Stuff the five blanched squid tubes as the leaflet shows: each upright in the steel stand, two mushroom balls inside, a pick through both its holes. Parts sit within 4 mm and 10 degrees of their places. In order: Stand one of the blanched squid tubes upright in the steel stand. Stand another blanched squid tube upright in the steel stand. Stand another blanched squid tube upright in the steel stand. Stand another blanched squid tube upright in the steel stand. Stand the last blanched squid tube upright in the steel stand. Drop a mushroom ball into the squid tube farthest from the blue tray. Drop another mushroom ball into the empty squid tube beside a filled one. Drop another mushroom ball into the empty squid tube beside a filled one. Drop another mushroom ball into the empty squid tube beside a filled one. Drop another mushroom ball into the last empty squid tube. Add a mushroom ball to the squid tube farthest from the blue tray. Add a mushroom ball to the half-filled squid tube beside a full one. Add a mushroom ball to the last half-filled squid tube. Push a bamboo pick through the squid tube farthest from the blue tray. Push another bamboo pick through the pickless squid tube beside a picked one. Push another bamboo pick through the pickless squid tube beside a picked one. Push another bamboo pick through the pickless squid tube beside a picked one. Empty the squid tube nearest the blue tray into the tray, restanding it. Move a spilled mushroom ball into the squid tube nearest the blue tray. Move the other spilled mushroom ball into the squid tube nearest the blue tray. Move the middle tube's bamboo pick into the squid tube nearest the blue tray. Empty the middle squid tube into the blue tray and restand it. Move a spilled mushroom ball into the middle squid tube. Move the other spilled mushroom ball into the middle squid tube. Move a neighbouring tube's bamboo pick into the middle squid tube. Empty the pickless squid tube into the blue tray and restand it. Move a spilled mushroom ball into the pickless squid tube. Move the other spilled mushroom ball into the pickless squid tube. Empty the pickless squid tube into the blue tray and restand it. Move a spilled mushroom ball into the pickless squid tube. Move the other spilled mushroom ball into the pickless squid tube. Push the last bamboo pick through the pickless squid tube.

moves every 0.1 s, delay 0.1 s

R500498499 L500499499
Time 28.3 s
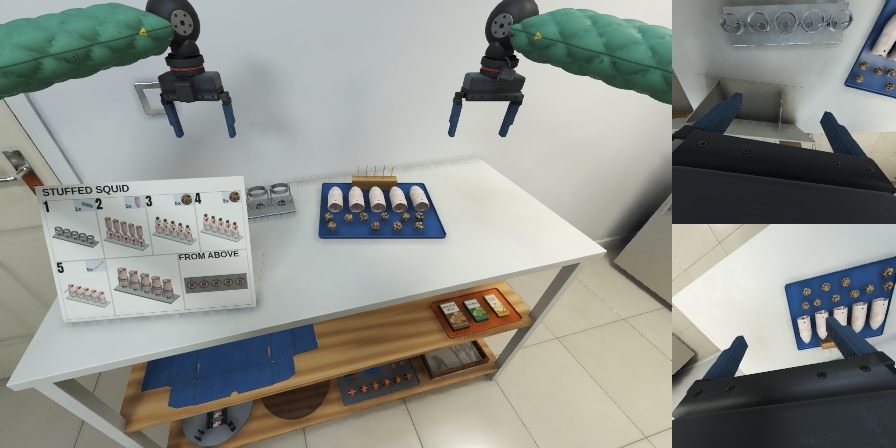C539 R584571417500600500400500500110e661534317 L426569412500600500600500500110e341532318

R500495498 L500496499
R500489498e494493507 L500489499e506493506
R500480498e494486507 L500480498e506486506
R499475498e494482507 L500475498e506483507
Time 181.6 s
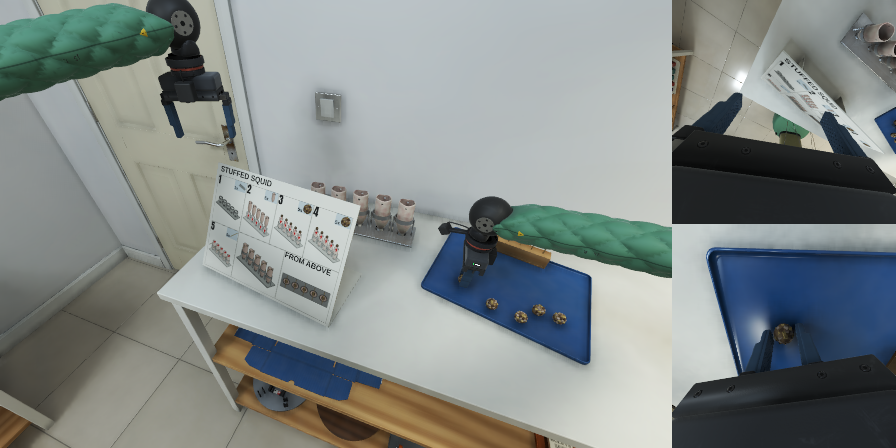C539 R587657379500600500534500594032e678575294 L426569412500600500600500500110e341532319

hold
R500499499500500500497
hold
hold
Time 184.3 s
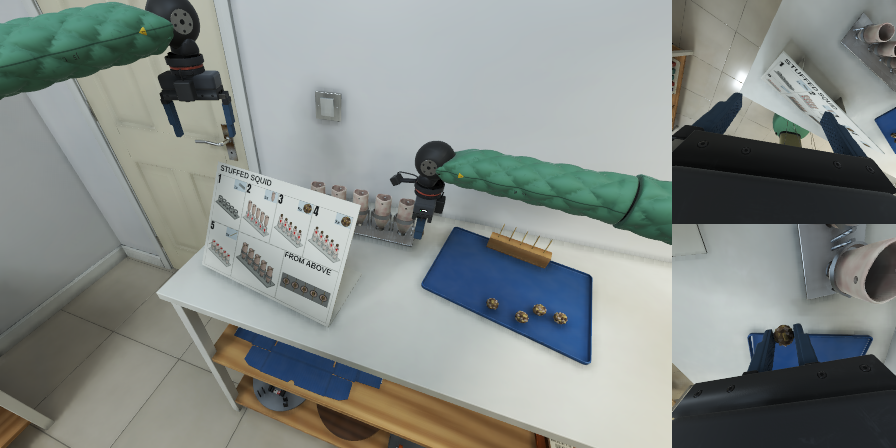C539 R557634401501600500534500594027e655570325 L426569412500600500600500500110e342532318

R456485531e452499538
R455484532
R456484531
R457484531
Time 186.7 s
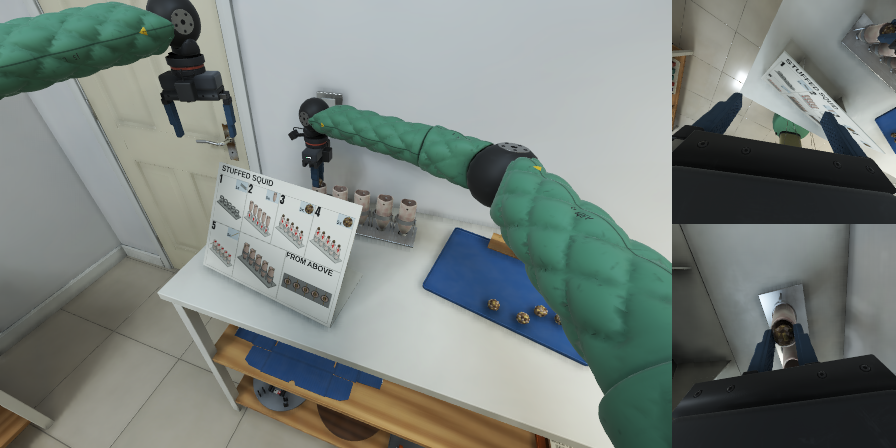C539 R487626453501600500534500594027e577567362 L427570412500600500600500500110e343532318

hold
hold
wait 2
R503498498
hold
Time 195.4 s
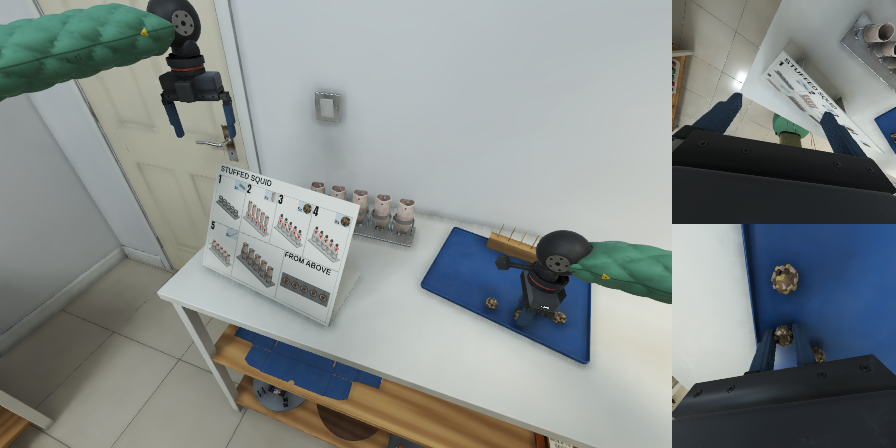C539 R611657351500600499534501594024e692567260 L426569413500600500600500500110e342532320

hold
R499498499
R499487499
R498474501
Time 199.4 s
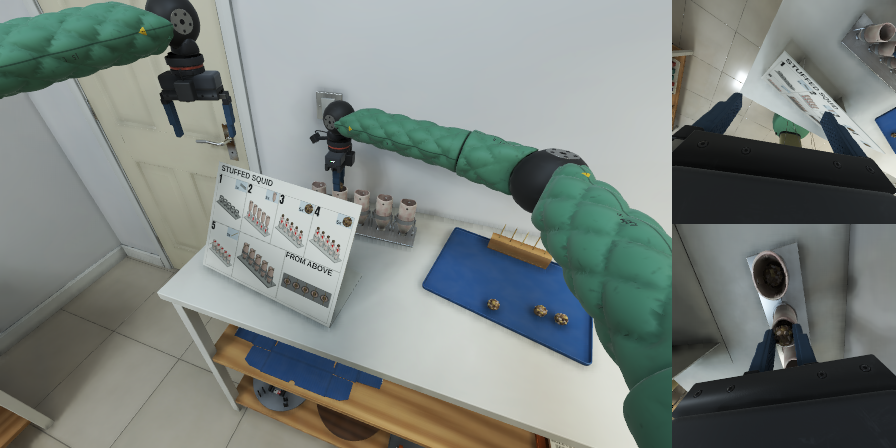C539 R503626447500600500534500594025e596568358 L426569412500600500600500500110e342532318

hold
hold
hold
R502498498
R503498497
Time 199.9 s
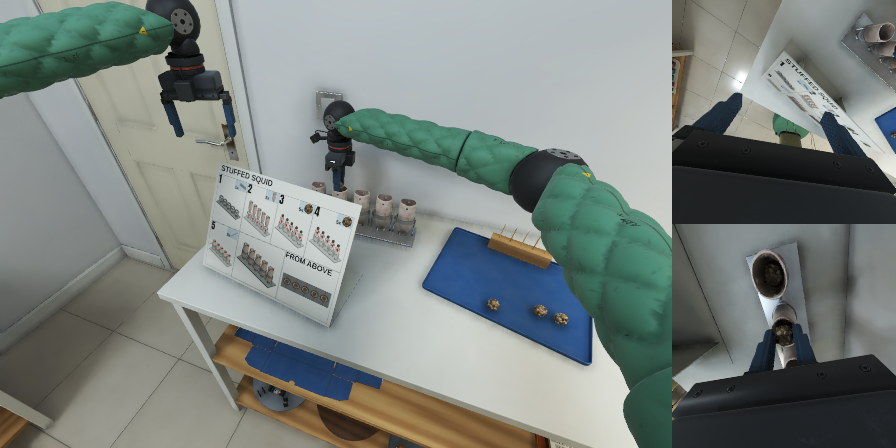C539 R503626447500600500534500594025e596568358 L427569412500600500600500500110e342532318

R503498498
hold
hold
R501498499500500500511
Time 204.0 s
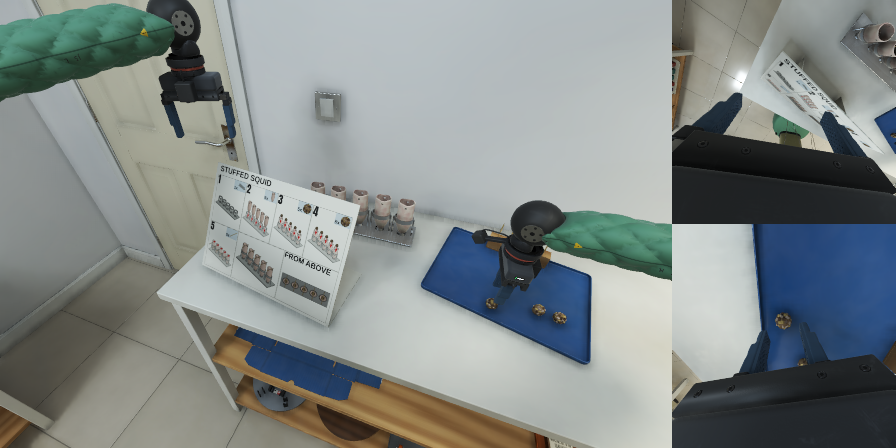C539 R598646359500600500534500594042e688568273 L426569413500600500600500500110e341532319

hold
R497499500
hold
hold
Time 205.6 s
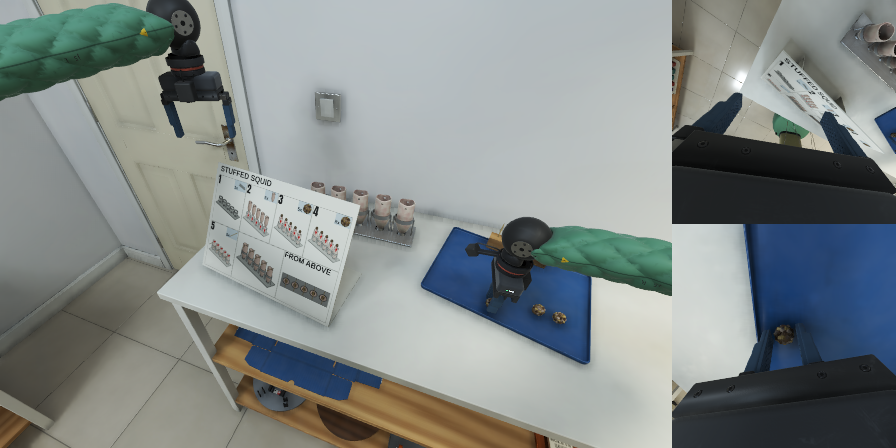C539 R597656360500600500534500594033e687571276 L426569413500600500600500500110e341532319

hold
R499498499501500500497
hold
R500499499500500500497
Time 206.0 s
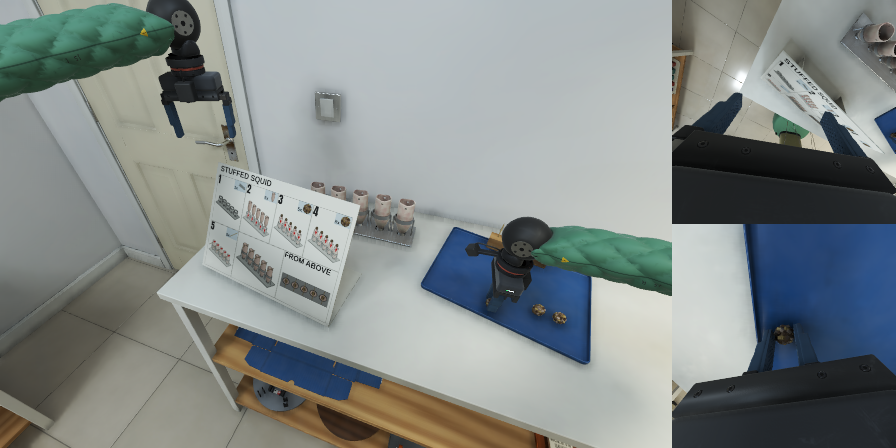C539 R597656360500600500534500594027e687571275 L426569413500600500600500500110e341532319

hold
R499500499
R499502499500500499496
R499503499500500499509
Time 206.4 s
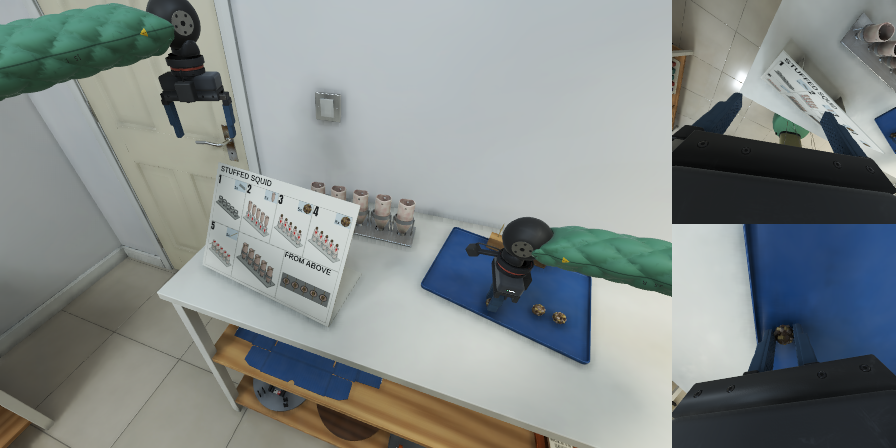C539 R597656360500600500534500594026e687571275 L426569413500600500600500500110e341532319

R499503499500500500500
hold
hold
R499502499500500500509
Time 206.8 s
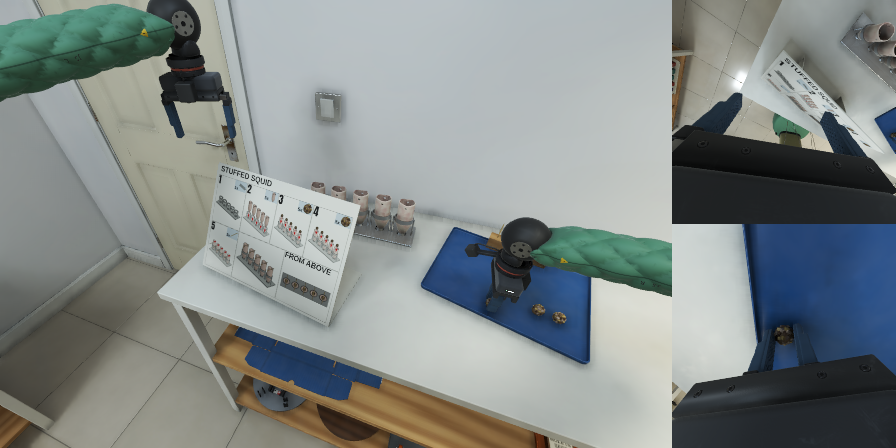C539 R597657360500600500534500594027e687571276 L426569413500600500600500500110e342532320

hold
hold
hold
R499487499
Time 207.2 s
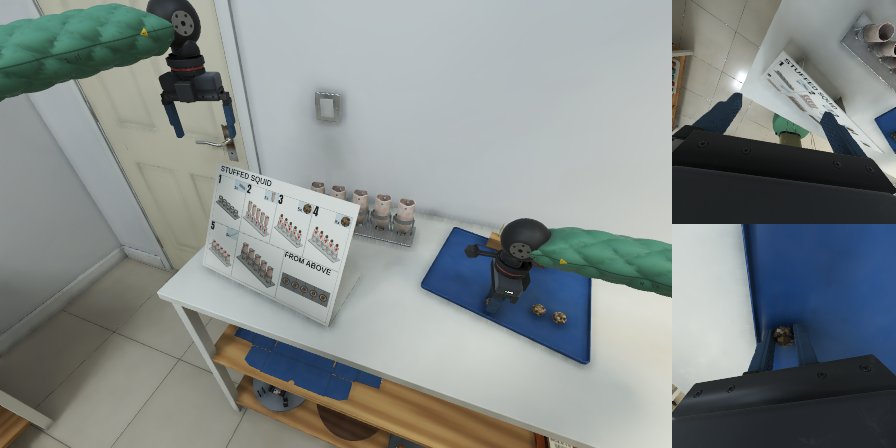C539 R597657360500600500534500594027e687572276 L426569413500600500600500500110e341532319

R498473500
R491463508e496490514
R481461517e489493529
R470468529
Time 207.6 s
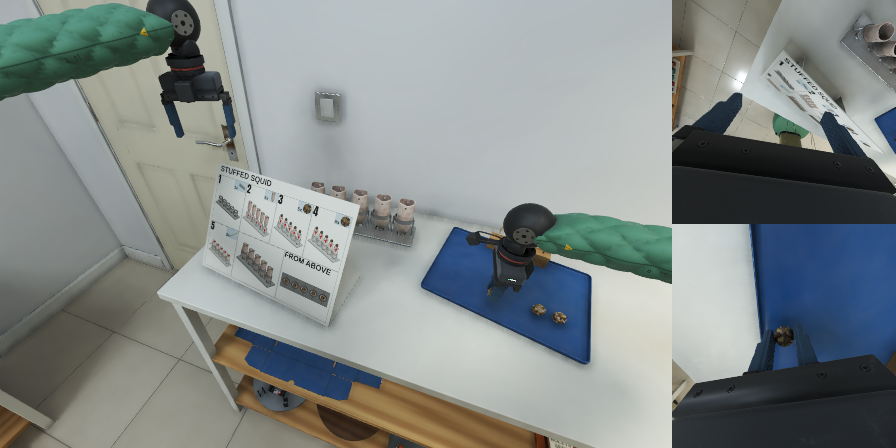C539 R595646362500600500534500594026e687569277 L426569413500600500600500500110e341532319

R465480535
R462484539
R461485539
R462485537
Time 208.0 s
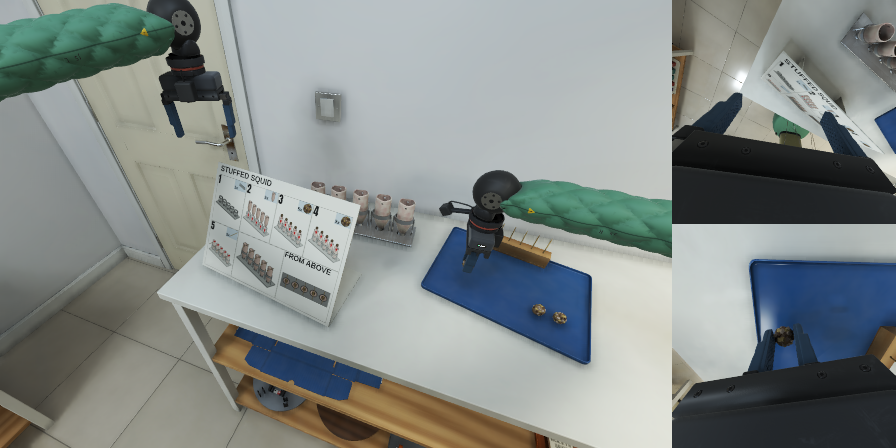C539 R583638375500600499534501594026e679569294 L426569413500600500600500500110e342532319

R462484537e466500549
R463484536
R462484537
R463485538
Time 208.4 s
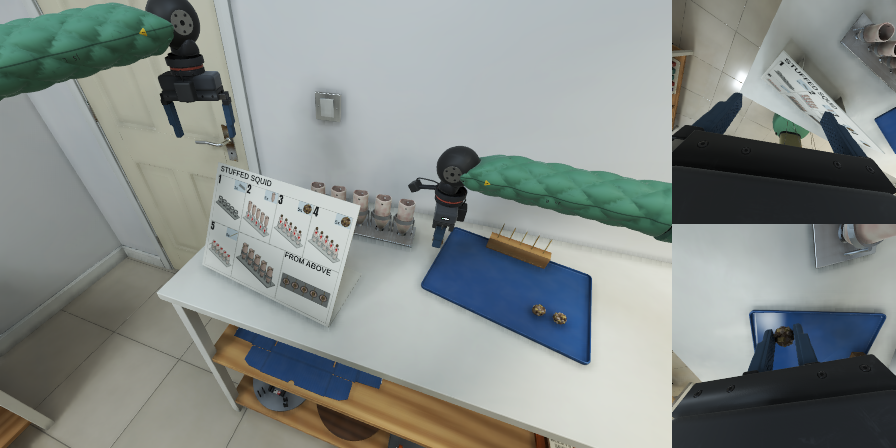C539 R565632393500600499534501594026e666569313 L426569412500600500600500500110e341532319

R463486538
R462486538
R462485538
R463484537
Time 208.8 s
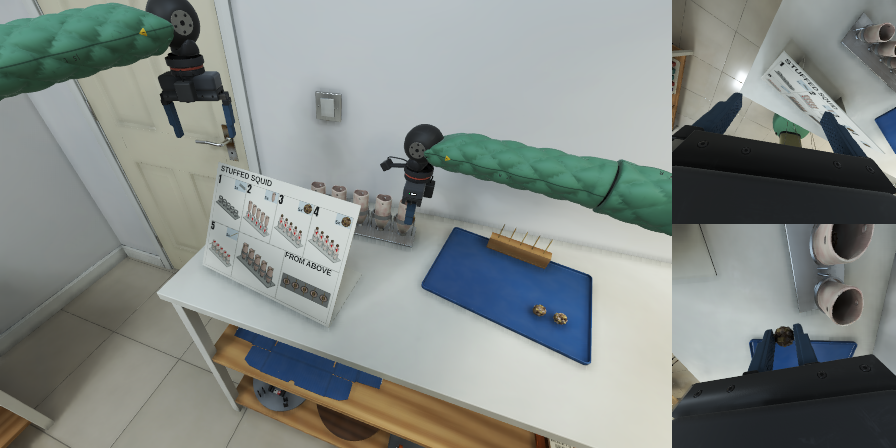C539 R549627410500600499534501594026e650569329 L426570412500600500600500500110e342532318

R463484537e451495536
R464485537e451495533
R463485538e448495532
R464486538
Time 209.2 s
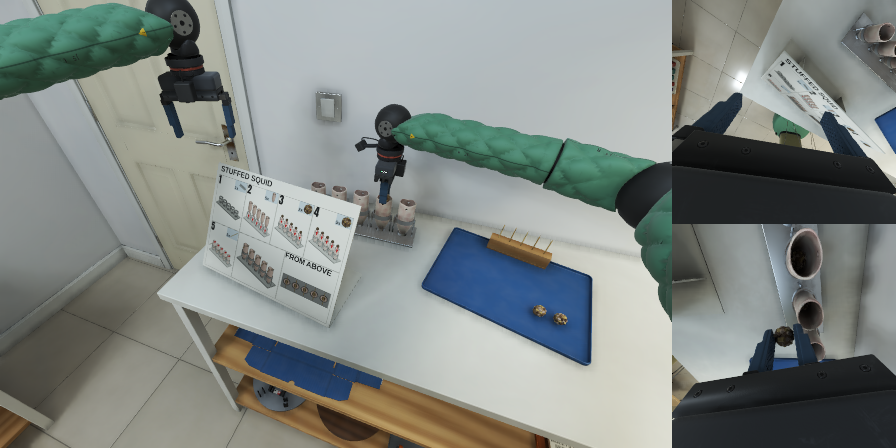C539 R533621426500600499534501594026e633566343 L426570412500600500600500500110e342532318

R465489536
R475502526
R485514516
R496517506
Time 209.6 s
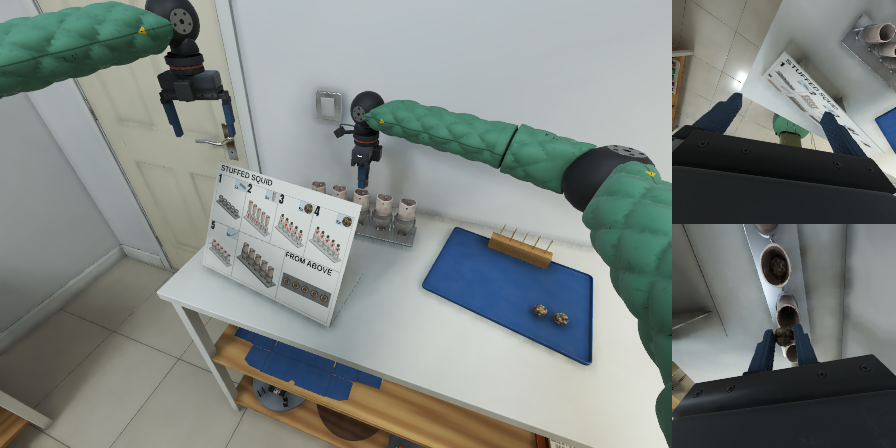C539 R521618438501600499534501594026e615564352 L426569412500600500600500500110e342532318

R500512501
R502507499
R501505498
R501503498
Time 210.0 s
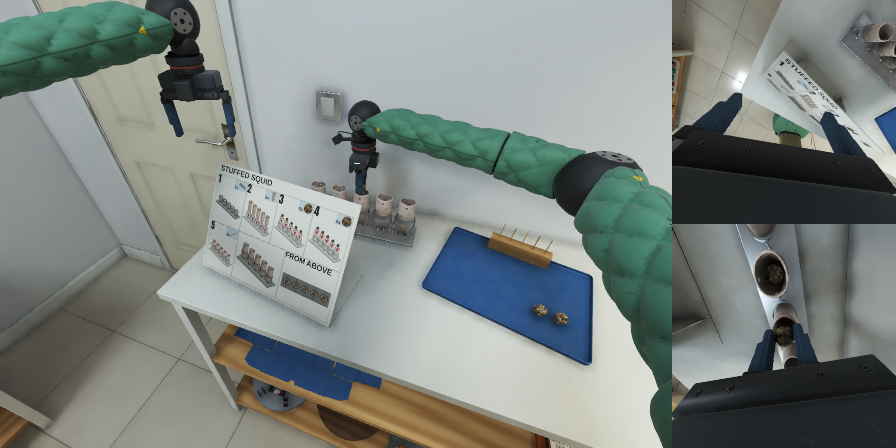C539 R520624440500600500534500594026e612567353 L426569412500600500600500500110e342532318

R500502499
R501501499
hold
hold
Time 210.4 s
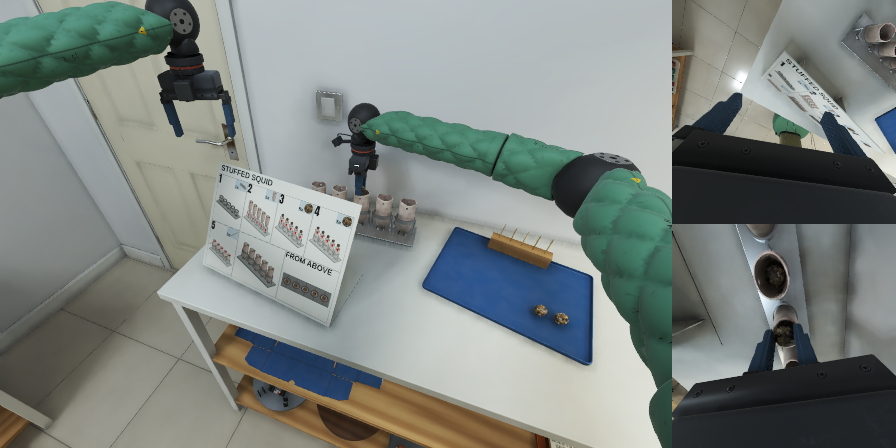C539 R520626440500600500534500594026e612567353 L426569412500600500600500500110e342532318

hold
hold
R501498499
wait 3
R503499498
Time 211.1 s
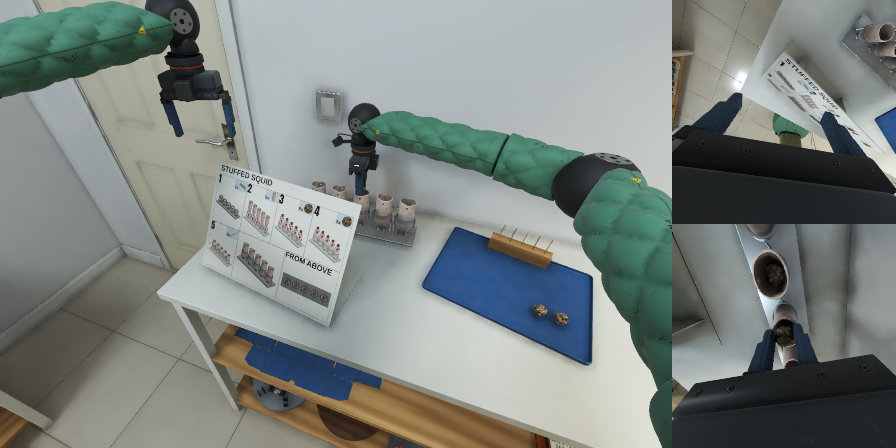C539 R520626440500600500534500594026e612567353 L426569412500600500600500500110e342532318

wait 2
R501498499
hold
R501498499500500500510
R501498499500500500509
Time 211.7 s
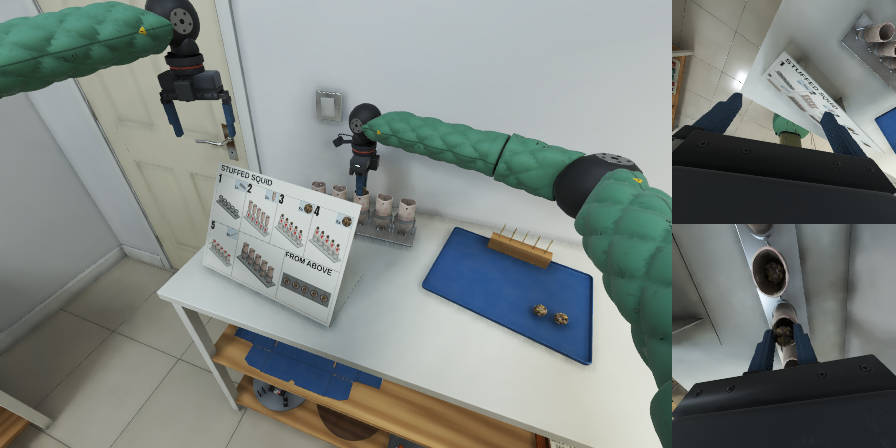C539 R520626440500600500534500594026e613567353 L426569412500600500600500500110e342532318

hold
hold
R501493498
R501480498
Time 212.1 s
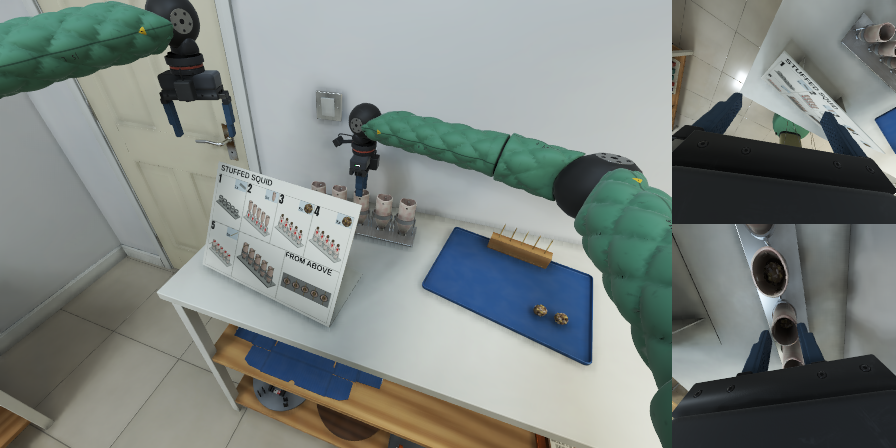C539 R520626440500600500534500594036e613567353 L426569412500600500600500500110e342532318

R509474492
R525481479
R539490468
R545494463
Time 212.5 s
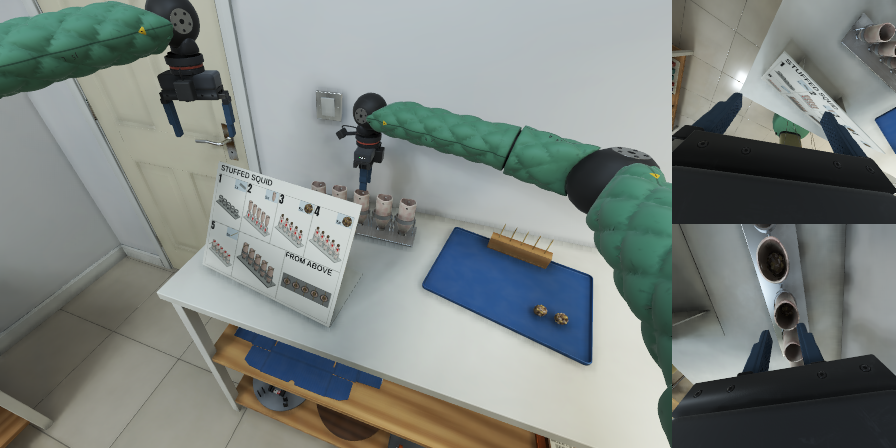C539 R525619436501600500534500594035e619564350 L426569411500600500600500500110e343532318

R546497462500500500503
R545499463
R545501462499500500500
R543502463
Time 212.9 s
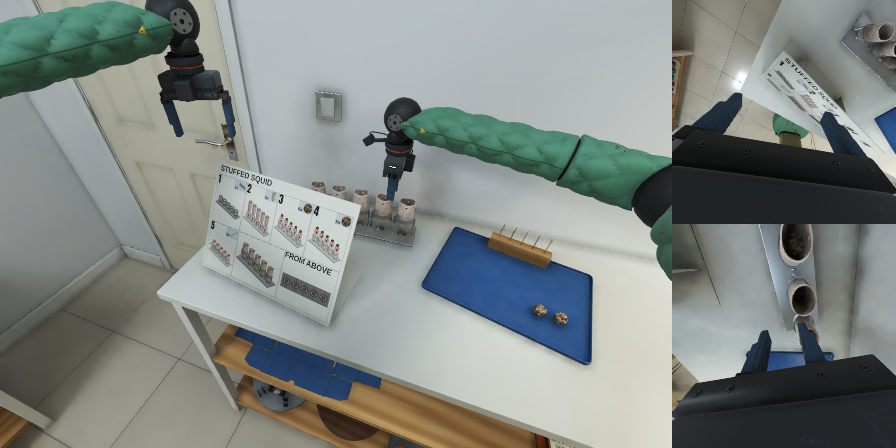C539 R543617422501600501534499594038e639564338 L426569412500600500600500500110e342532318

R544503462
R545504462e537500466
R544505463
R544506463
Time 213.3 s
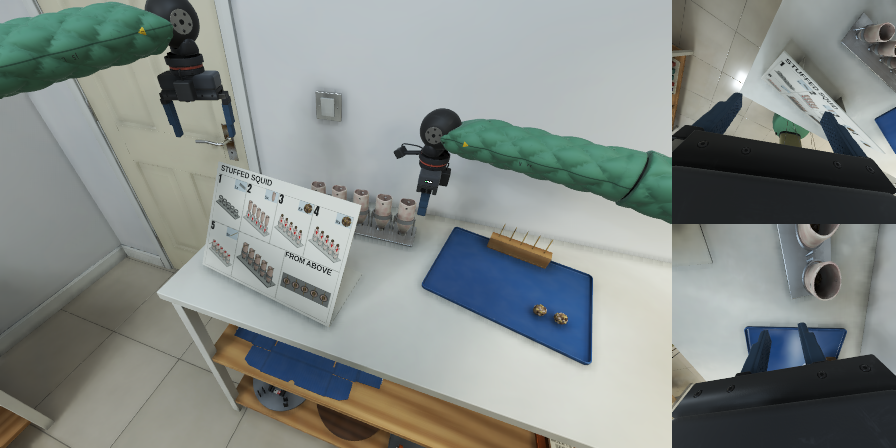C539 R561619406500600500534500594038e657564323 L426569412500600500600500500110e342532318

R544507463499500500503
R543508463
R543509463500500500500
R544510463
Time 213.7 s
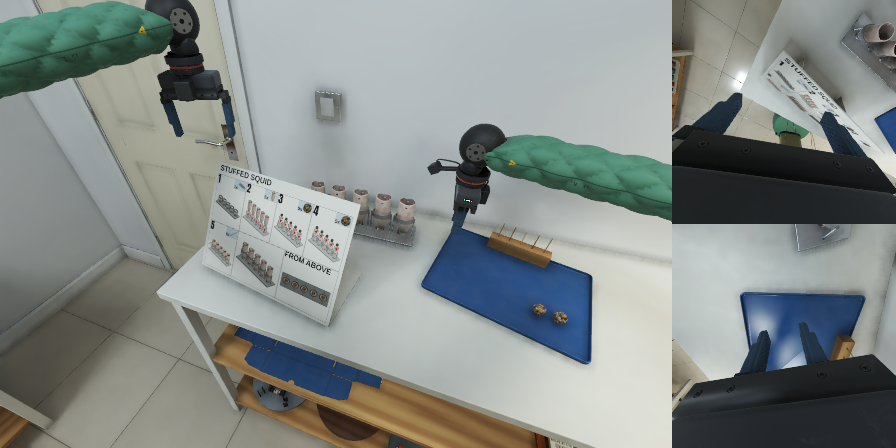C539 R579622391500600500534500594041e672564305 L426569412500600500600500500110e341532318

R543510464
R542512463e522498456
R542514463e520495456
R541514465
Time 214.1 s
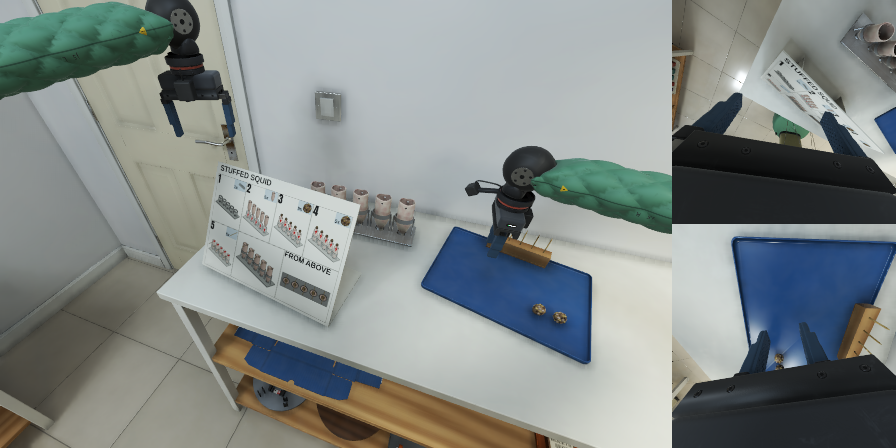C539 R595627378500600500534500594041e684564284 L426569412500600500600500500110e341532319

R541515464500500500503
R541514465
R536518468
R528523475
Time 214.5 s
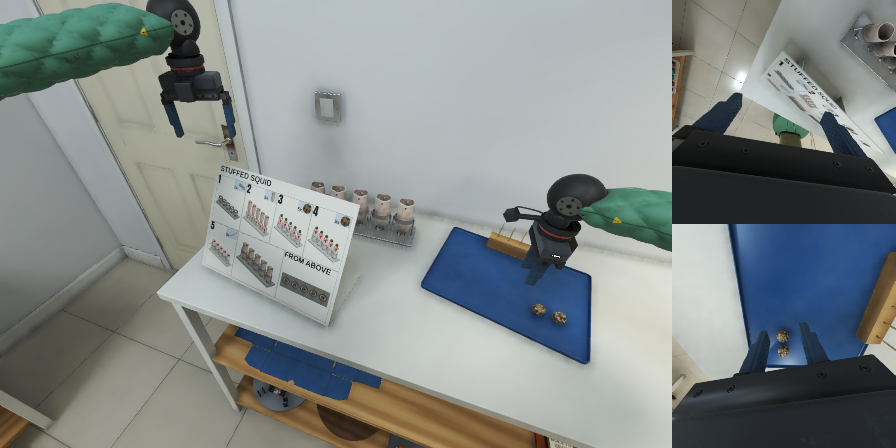C539 R615634362500600500534500594045e692562262 L426569413500600500600500500110e341532319

R515524485
R506520493
R500512498
hold
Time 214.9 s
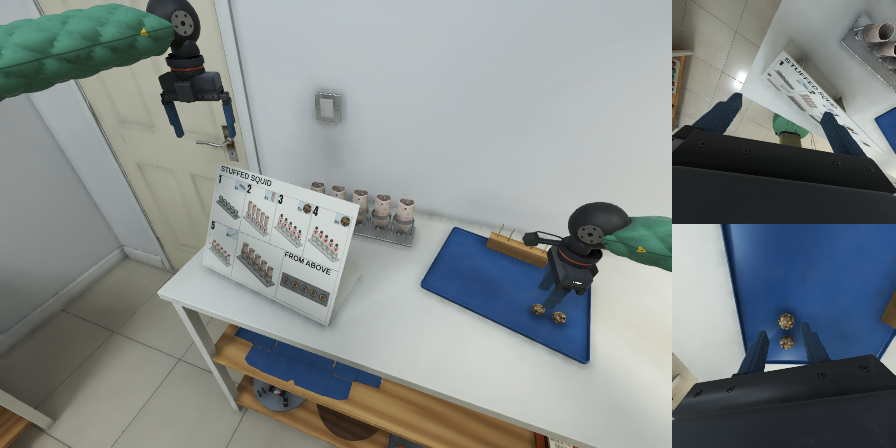C539 R623644355500600500534500594044e694562253 L426569413500600500600500500110e341532320

R499499499
hold
hold
hold
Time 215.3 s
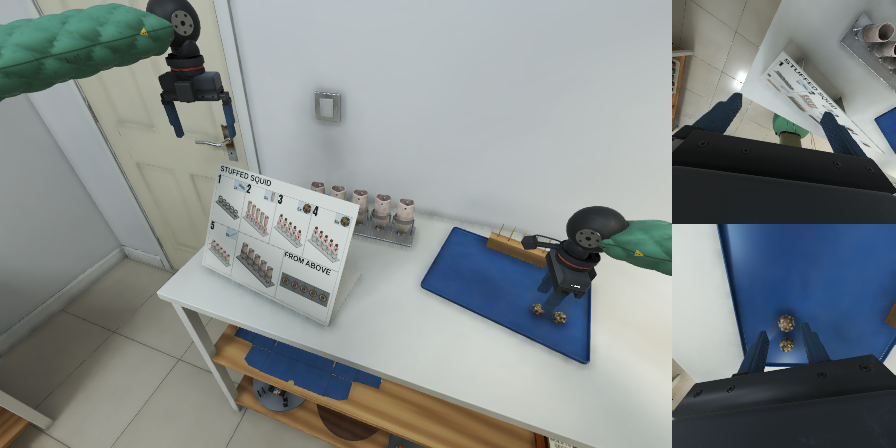C539 R623646355500600500534500594044e694562253 L426569413500600500600500500110e341532319

hold
R498499500
R497498500
hold
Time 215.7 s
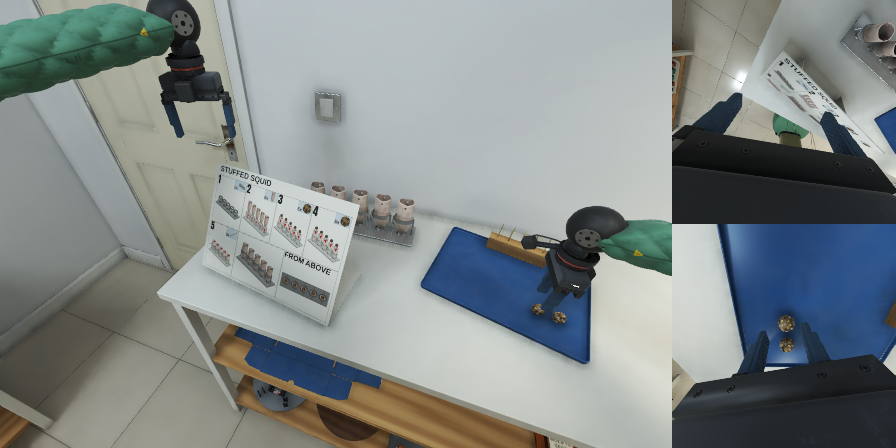C539 R623646355500600500534500594044e694563253 L426569413500600500600500500110e341532319

hold
hold
R502509499500500500497
R505520500
R504523500
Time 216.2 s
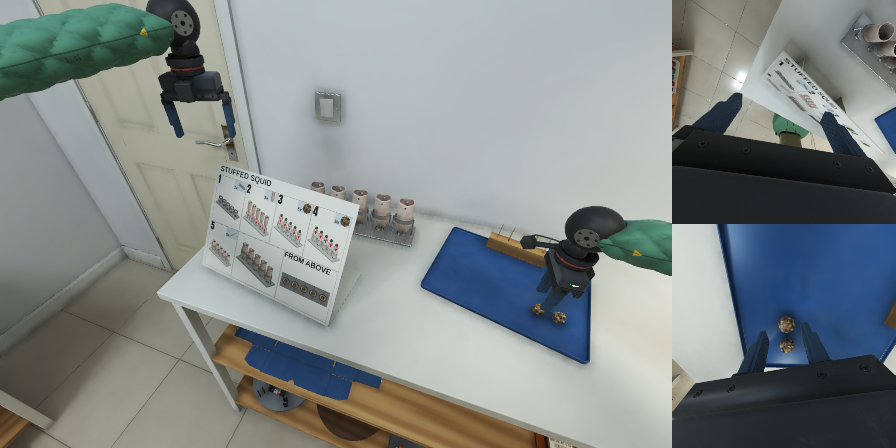C539 R623647355500600500534500594043e694563254 L426569413500600500600500500110e341532319

R501520500500500500497
R499512499
R499504499500500500497
hold
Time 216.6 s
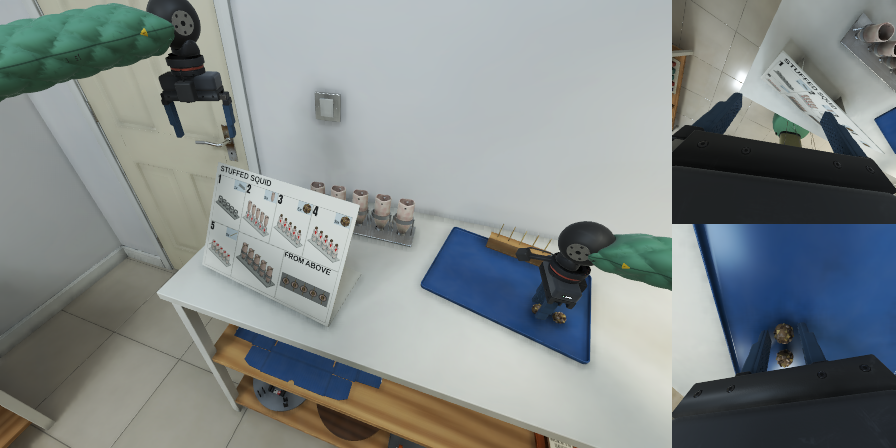C539 R624656355500600500534500594038e693565255 L426569413500600500600500500110e341532319

hold
R500499498500500500497
R500499499
R499498499500500499497
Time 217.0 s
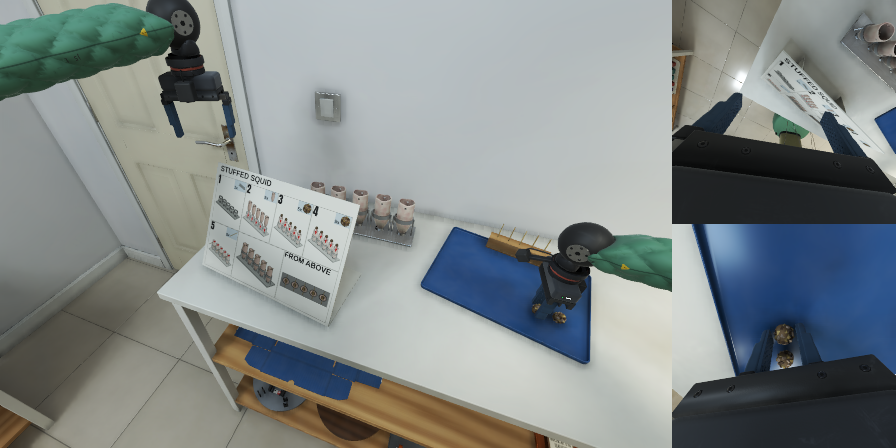C539 R624656355500600500534500594032e693565255 L426569413500600500600500500110e341532319

R499498499
R499498499501500500497
hold
R499498499500500500497
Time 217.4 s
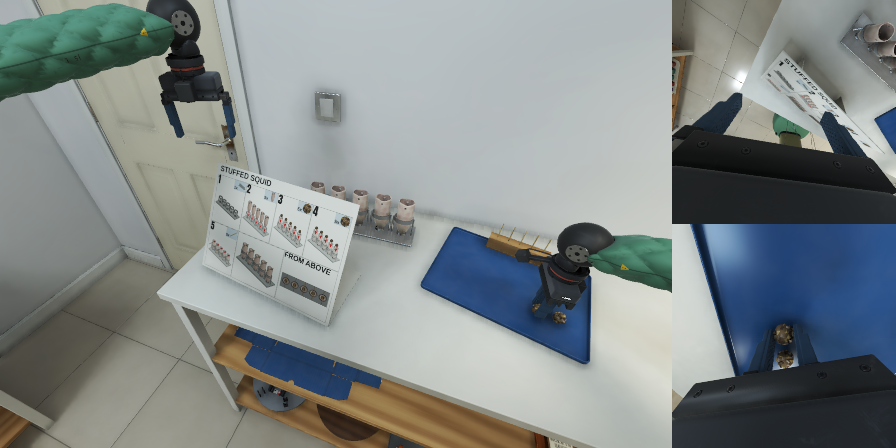C539 R624656355500600500534500594027e693565255 L426569413500600500600500500110e341532319

hold
R499499499
R499501499
R499503499
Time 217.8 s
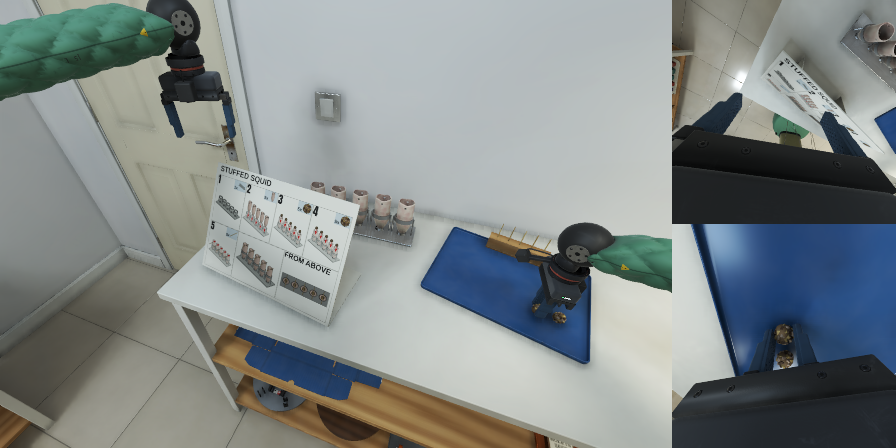C539 R624656355500600500534500594025e693565255 L426569413500600500600500500110e341532319

R499503499500500500496
R499503499500500500509
R500503499500500500497
hold
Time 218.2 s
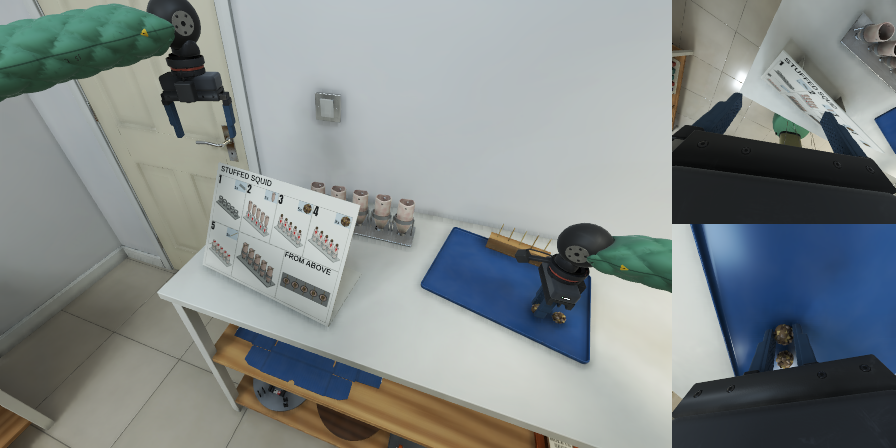C539 R624657356500600500534500594025e693565256 L426569413500600500600500500110e342532320

R500501499500500500509
hold
hold
hold
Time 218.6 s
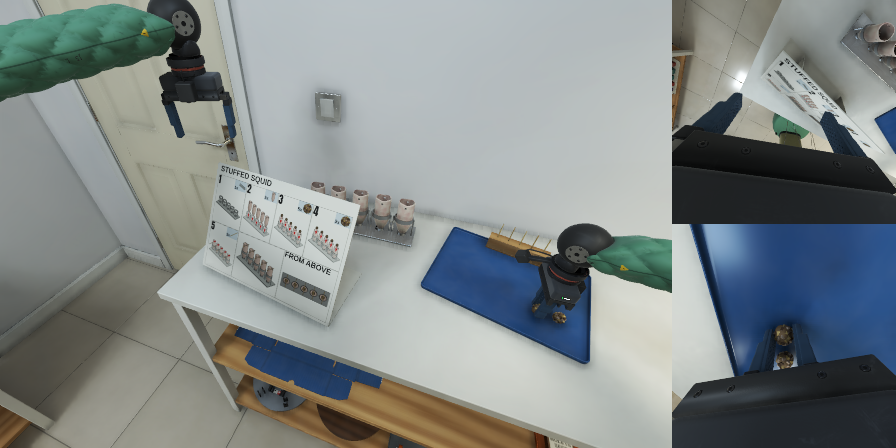C539 R624657356500600500534500594025e693565256 L426569413500600500600500500110e342532320

hold
R499488498
R498475500
R490464507
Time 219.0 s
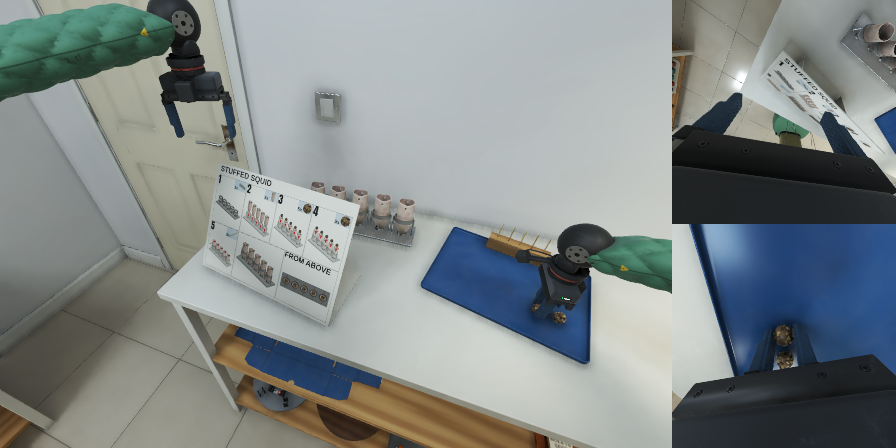C539 R624657356500600500534500594026e693565255 L426569413500600500600500500110e341532320

R481461515e495496525
R470468524e490501541
R465479531
R461486534
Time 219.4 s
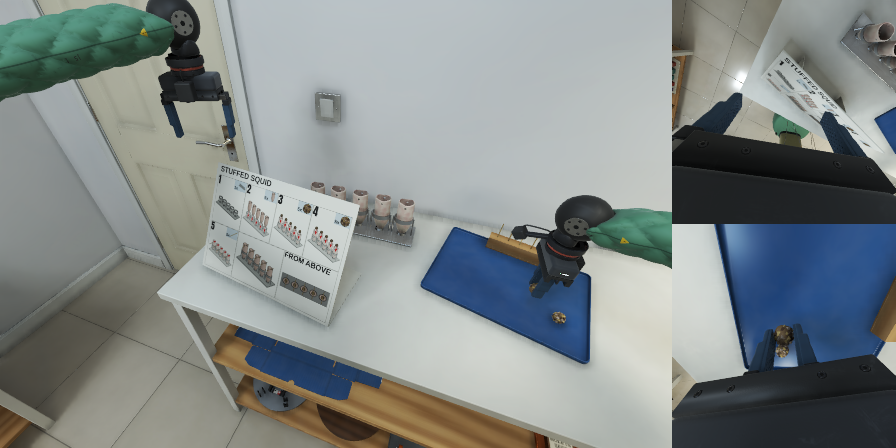C539 R617642362500600500534500594026e692563262 L426569413500600500600500500110e341532320

R461486534
R460486533
R461486533
R461485533
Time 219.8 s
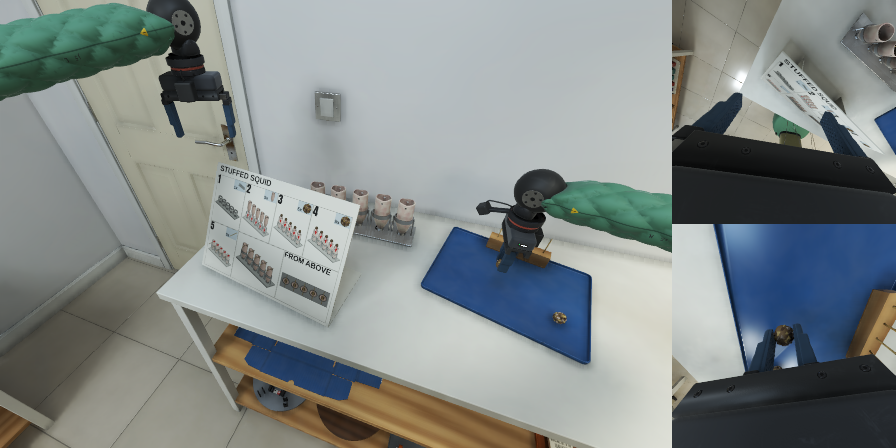C539 R603637374500600499534500594026e685566282 L426569413500600500600500500110e341532319

R460486533e471503552
R460486534e469499552
R461486534e467500550
R461486534
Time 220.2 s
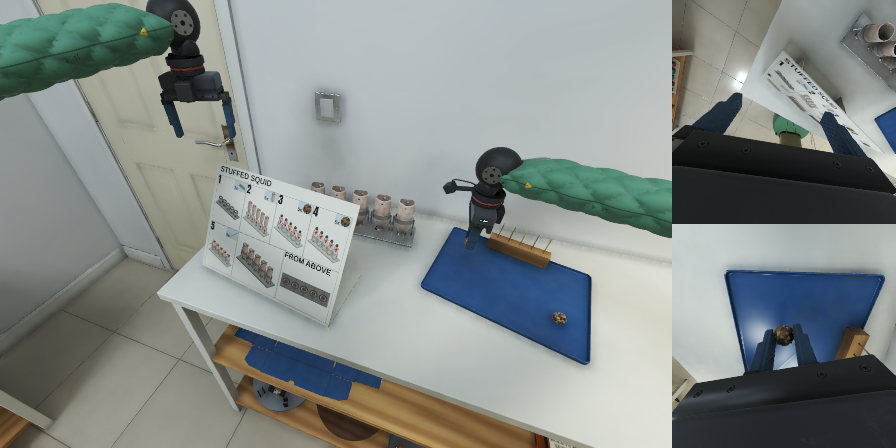C539 R585631391500600499534500594026e675567301 L426569412500600500600500500110e341532319

R461485534
R461486533
R462486532
R461486533
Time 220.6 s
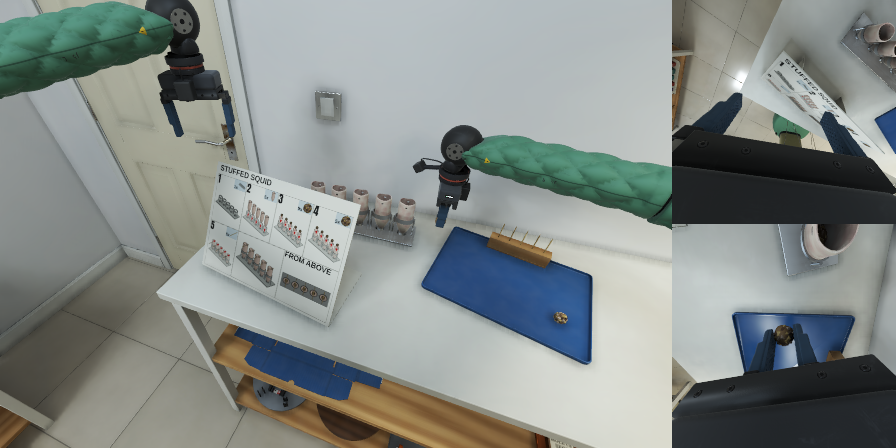C539 R571626403500600499534501594026e661566319 L426569412500600500600500500110e342532318

R461486534
R461486534
R462486534
R463487533e453494534
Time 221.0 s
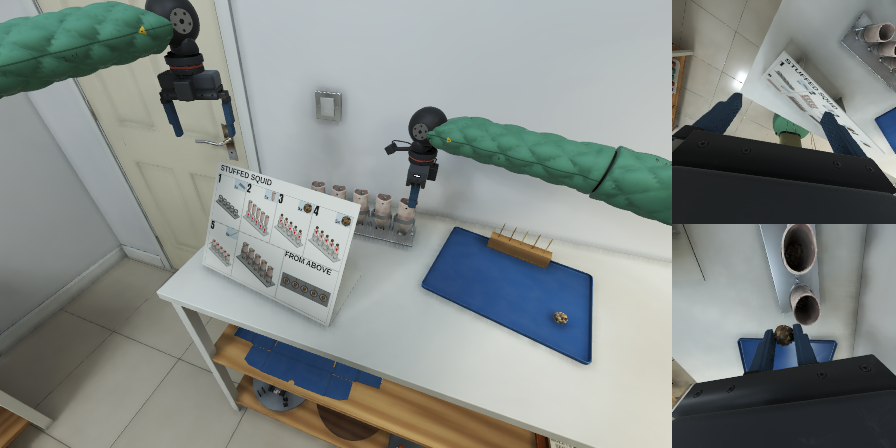C539 R552620420500600499534501594026e646565334 L426569412500600500600500500110e342532318

R465491531e452496532
R474503523
R484515513
R495517505
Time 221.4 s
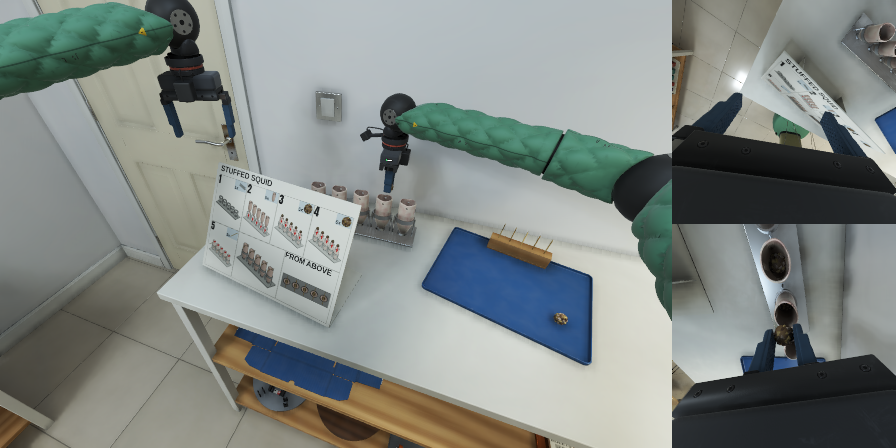C539 R539618432500600499534501594026e630564345 L426569412500600500600500500110e342532318

R500512500
R502507498
R501504498
R501503499
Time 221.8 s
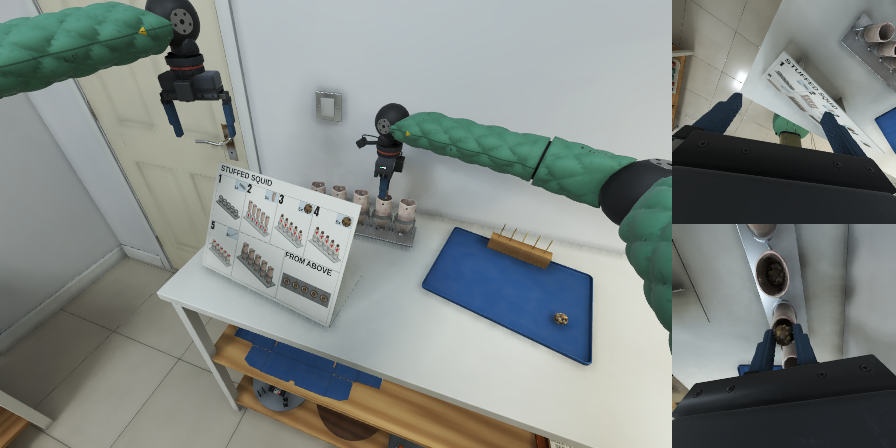C539 R536624434500600500534500594026e628567345 L426569412500600500600500500110e342532318

R501502499
R501501499
hold
hold
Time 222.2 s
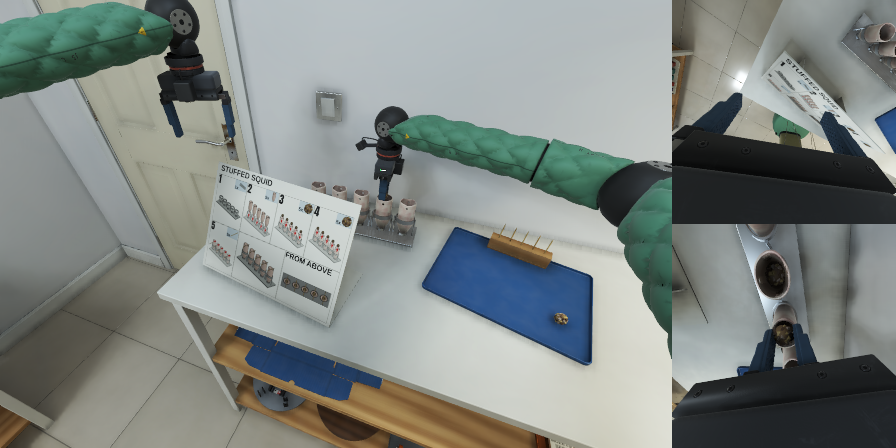C539 R536626434500600500534500594026e628567345 L426569412500600500600500500110e342532318

hold
hold
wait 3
R503498498
hold
